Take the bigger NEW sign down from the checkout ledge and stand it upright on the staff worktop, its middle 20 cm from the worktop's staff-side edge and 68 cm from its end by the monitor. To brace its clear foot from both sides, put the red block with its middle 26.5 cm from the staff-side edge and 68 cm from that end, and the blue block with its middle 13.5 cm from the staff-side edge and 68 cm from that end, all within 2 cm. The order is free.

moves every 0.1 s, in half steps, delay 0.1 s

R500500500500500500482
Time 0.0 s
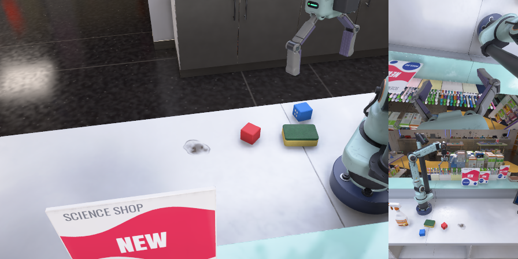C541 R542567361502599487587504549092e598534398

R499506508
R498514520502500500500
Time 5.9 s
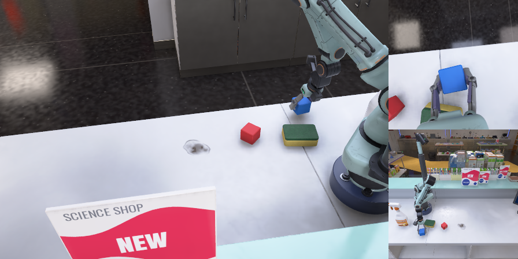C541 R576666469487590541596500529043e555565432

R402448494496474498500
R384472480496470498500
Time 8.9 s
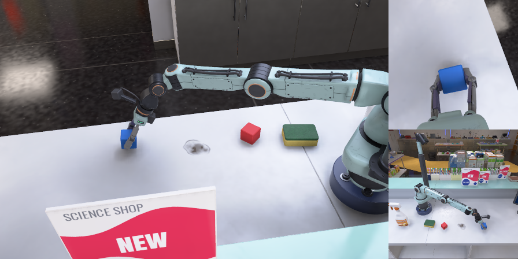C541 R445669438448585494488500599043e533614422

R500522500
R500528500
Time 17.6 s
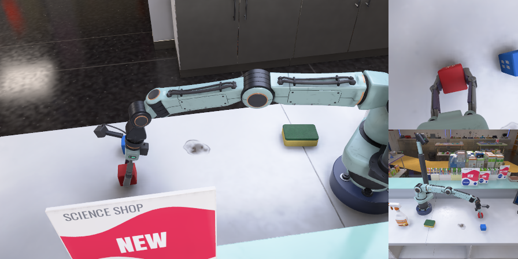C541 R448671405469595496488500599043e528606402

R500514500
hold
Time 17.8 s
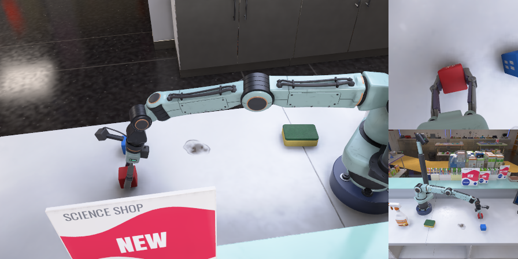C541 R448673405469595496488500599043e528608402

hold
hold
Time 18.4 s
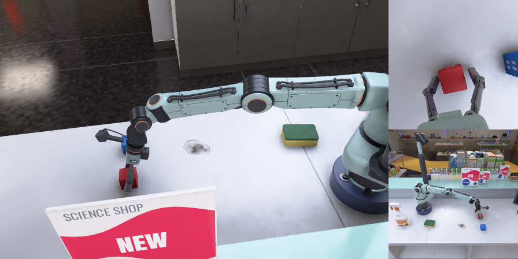C541 R448674405469595496488500599064e528609402

R510468501
R518442500
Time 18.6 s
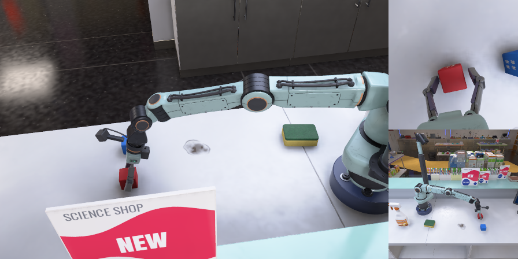C541 R448673405469595496488500599064e528608402

R526422499500500502500
R531402490499500506500
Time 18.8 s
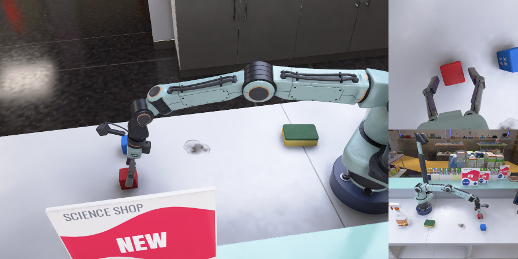C541 R450667405469595496488500599064e528600401

R533390480499500508500
R533386462499500512500
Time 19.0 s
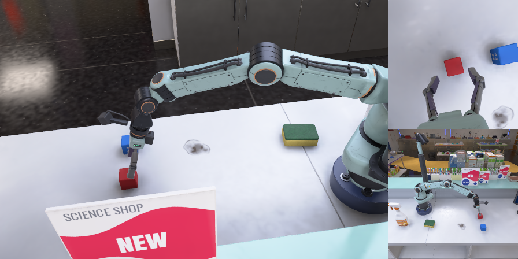C541 R453658404467594496488500599064e530588398

R530390447498500514500
R528394435498500516500
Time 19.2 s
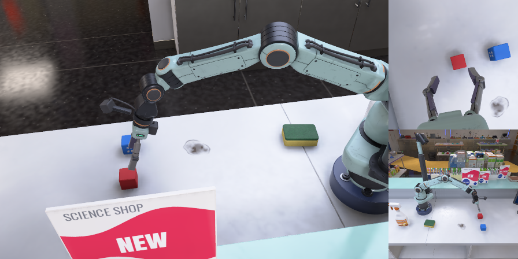C541 R456647400463593496488500599064e534577395

R525398428498500516500
R523400424498500516500e560430453
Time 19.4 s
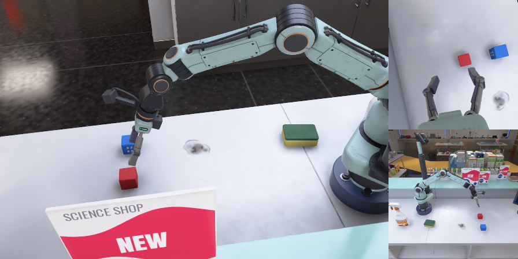C541 R459637394458591495488500599064e540567390

R521406428498500516500
R514436449499500512500e540458485
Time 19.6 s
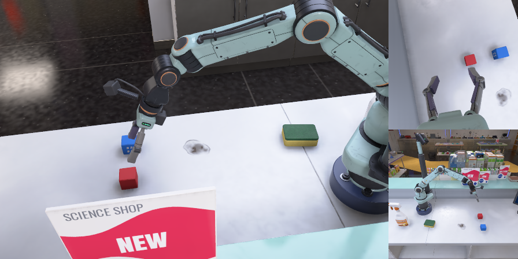C541 R461628387453588495488500599064e545560386

Re520476516
R500494496e504490535
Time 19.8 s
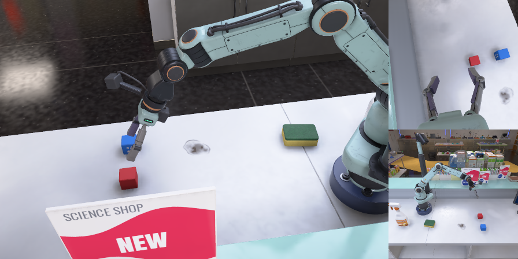C541 R462622383450586494488500599064e550556384

Re499496538
Re498498536
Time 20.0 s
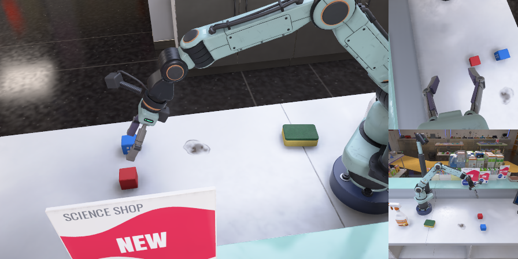C541 R462622383450586494488500599064e551555387

Re498500536
Re496502536
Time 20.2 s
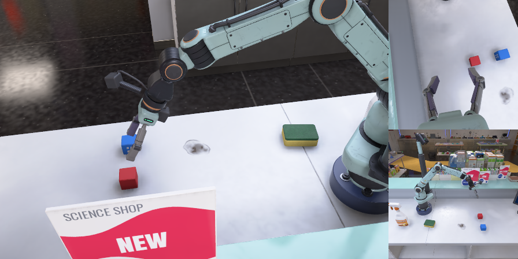C541 R462622383450586494488500599064e550555390

Re496504538
Re494508537
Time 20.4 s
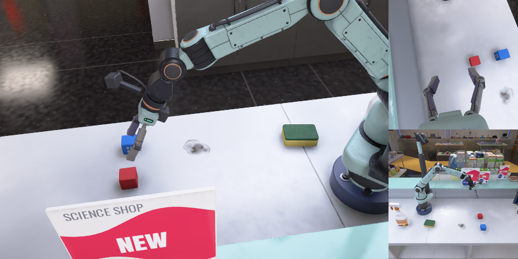C541 R462622383450586494488500599064e550555393

Re494510537
Re492512535
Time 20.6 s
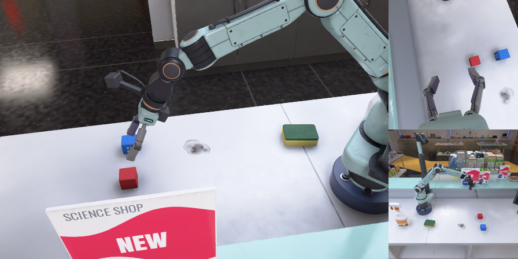C541 R462622383450586494488500599064e550555397

Re490514535
R503492494500500502482e494512530
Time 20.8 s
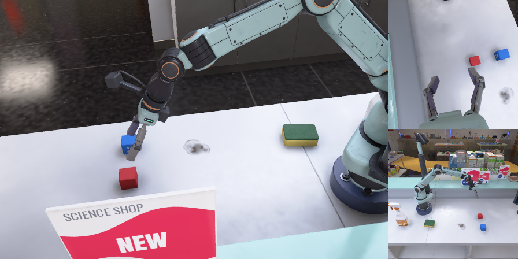C541 R462622383450586494488500599064e549556400

R510460469499500508500e511490511
R517426444498500514500
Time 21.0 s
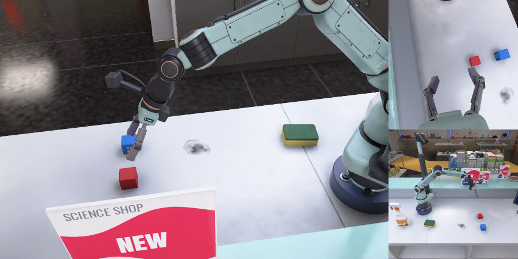C541 R462621382449586494488500599063e548557403

R521404428498500520500
R523400424498500520500
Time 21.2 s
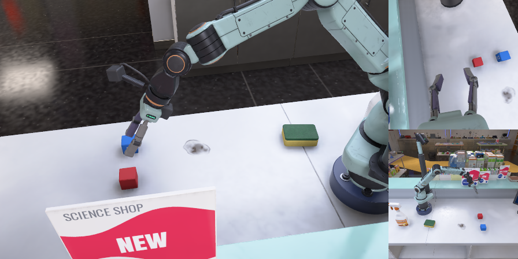C541 R464613376445583494488500599046e550555403

R523398422498500520500
R524400420498500520500
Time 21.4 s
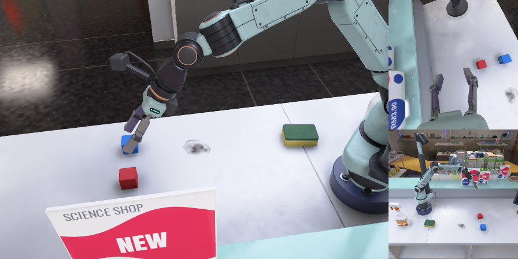C541 R466604370439579493488500599046e555551400

R526404418498500520500
R528408415498500520500
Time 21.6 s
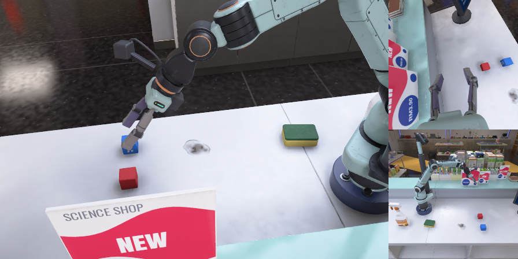C541 R468595362434575492488500599046e558548397

R531416409498500518500
R534424403498500518500
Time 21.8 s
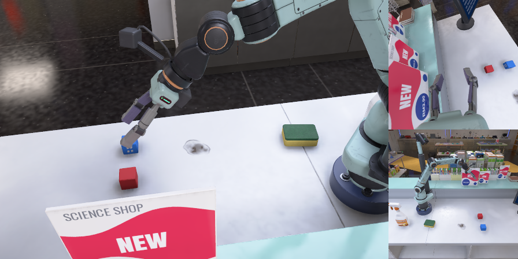C541 R471586354430571492488500599046e561546393

R538434398498500516500
R541444394498500514500
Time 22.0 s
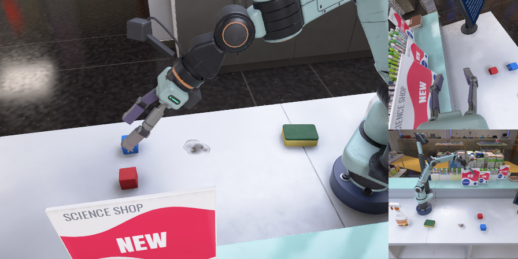C541 R474580345426567491488500599046e563545388

R541456394499500510500
R540468400499500508500
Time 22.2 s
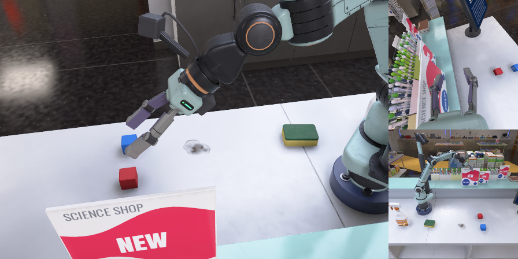C541 R478575335423564491488500599046e565545383

R537480412
R531488425
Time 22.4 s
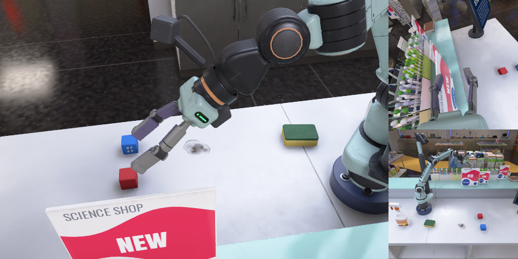C541 R482572326422562491489500599046e565546376

R523494442
R517496458
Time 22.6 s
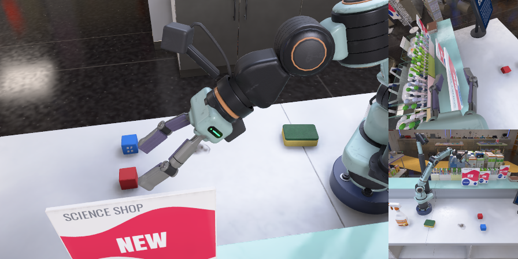C541 R485571319422562491488500599046e565548370

R511498477
hold
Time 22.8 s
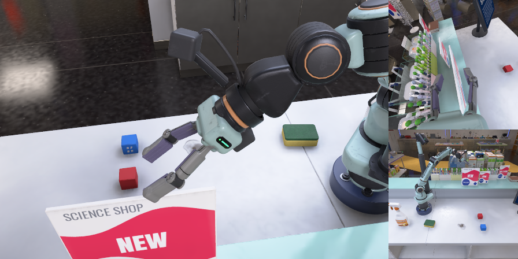C541 R486570316422562491489500599046e566550366

R500500498
hold
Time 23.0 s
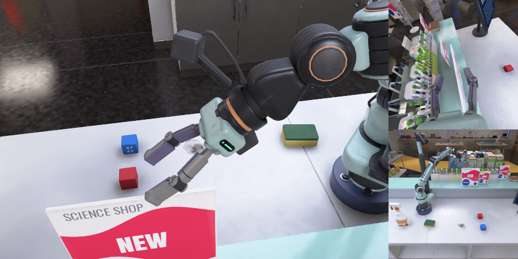C541 R486570315422562491488500599046e566550365

hold
R490516499
R478532499
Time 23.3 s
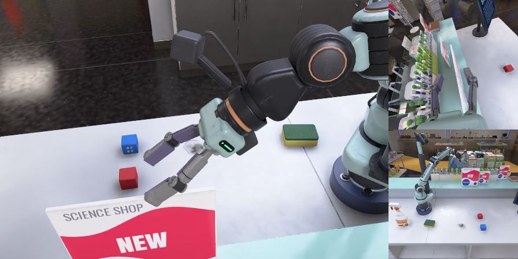C541 R486571315422562491488500599046e566550365

R466548498
R464554498
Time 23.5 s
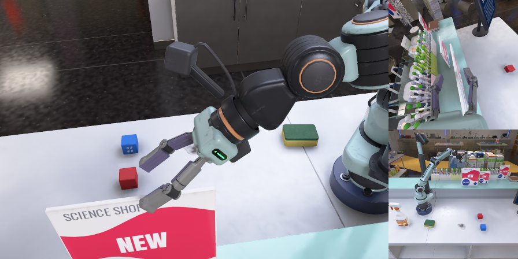C541 R484574315422562491489500599046e565551365

R466552496
R470544498
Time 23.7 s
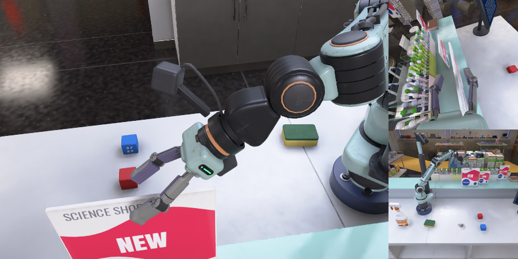C541 R481579315422562491489500599046e562553365

R478532497
R486520500500500500460
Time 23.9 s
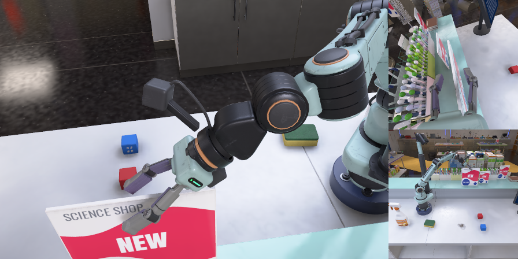C541 R478583315422562491489500599046e560554365

R492512499500500500460
R496506500500500500460
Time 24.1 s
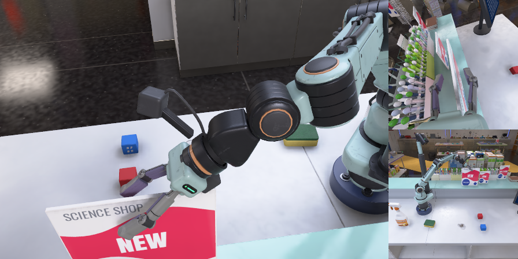C541 R477585315422562491489500599046e559555365

R498504500500500500460
R500500500500500500473
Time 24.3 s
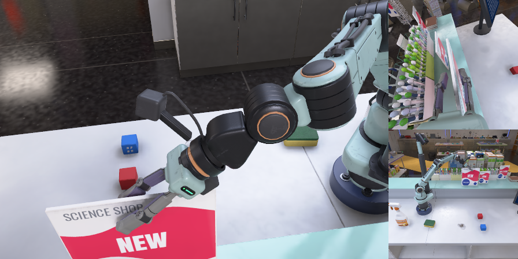C541 R476585314422562491489500599017e559556364

hold
hold
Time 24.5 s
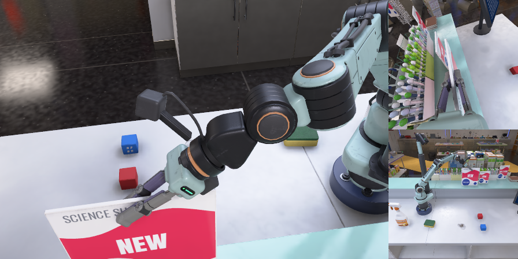C541 R476585315422562491489500599006e559556365

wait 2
R500486504
R499472510
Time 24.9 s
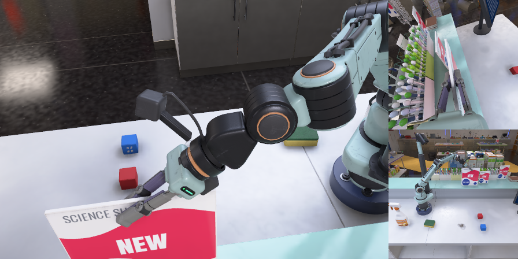C541 R476585314422562491489500599006e559556364

R494460534
R489458557
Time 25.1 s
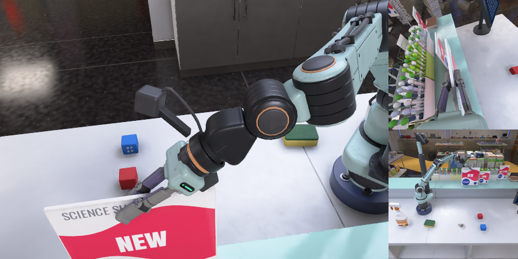C541 R476584315422562491488500599006e559555364

R479470588e501466575
R475484608
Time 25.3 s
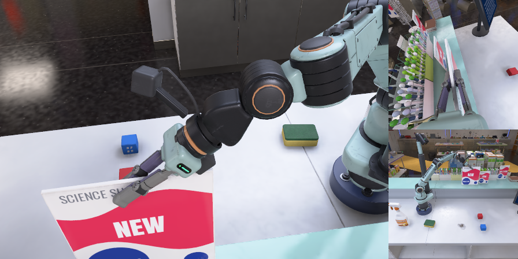C541 R475580320422562491488500599006e559553368

R471498621
R471506623
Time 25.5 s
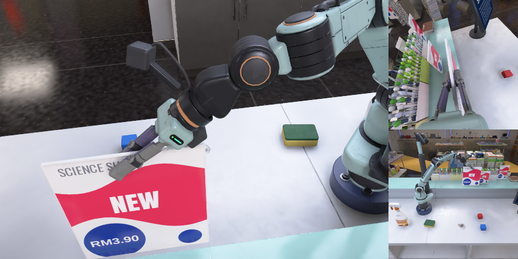C541 R473578329422562491488500599006e559550376

R469516623
R468522621
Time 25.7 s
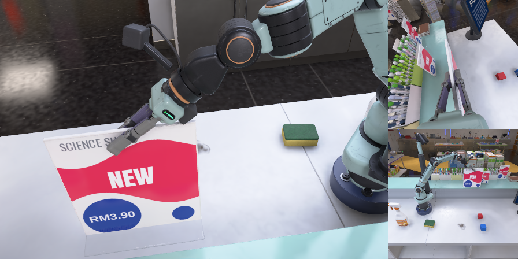C541 R470579341422562491488500599006e561547384

R466528621
R466534619
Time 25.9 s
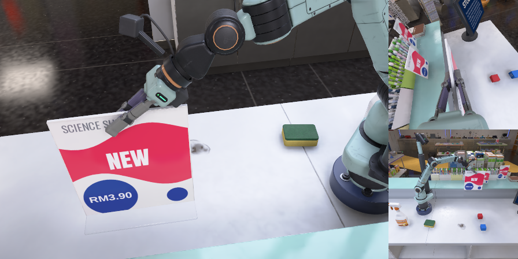C541 R467581352422562491488500599006e562546391

R464540617
R464546613
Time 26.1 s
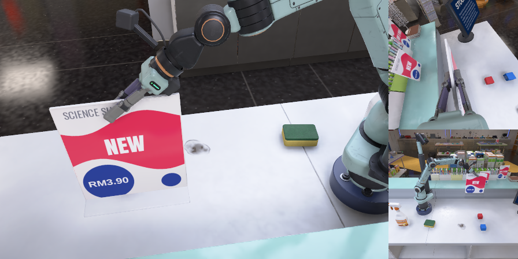C541 R464584363422562491488500599006e562545396

R462548612
R462548612
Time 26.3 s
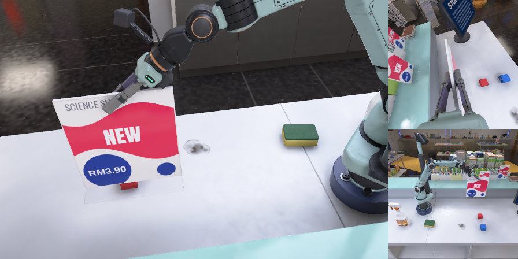C541 R460588373422562491488500599006e561546401

R462546612
R462546612e475534557
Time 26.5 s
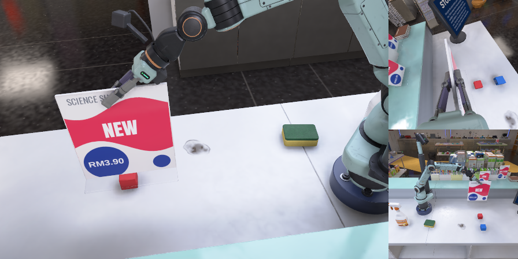C541 R457592384422562491488500599006e560548406

R464546613
R465548611
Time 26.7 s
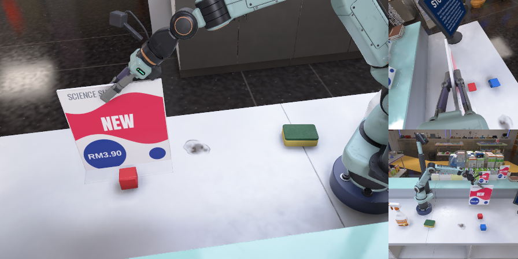C541 R453597394422562491488500599006e557551411

R468546599
R473546587
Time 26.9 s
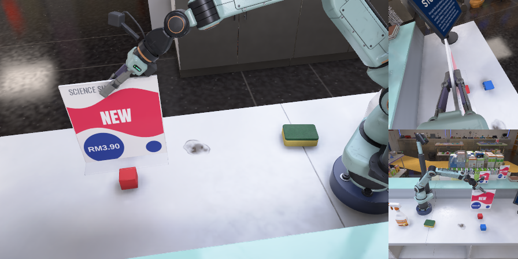C541 R450601404422562491488500599006e555555416

R480542568
R487540555
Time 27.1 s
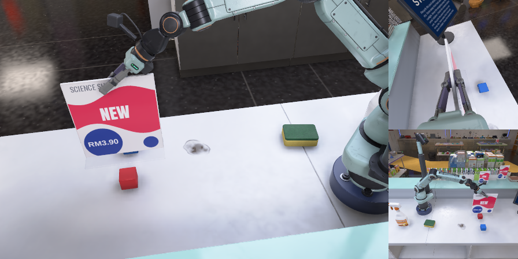C541 R447606413422562491488500599006e552559420

R492534535
R497526524
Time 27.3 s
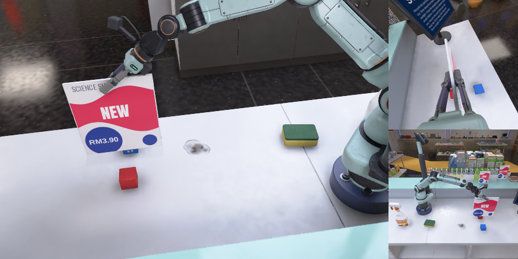C541 R445610418422562491488500599006e551562422

hold
R500504504
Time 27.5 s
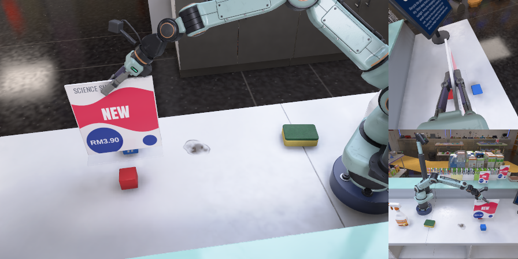C541 R445613421422562491488500599006e550564424

hold
hold
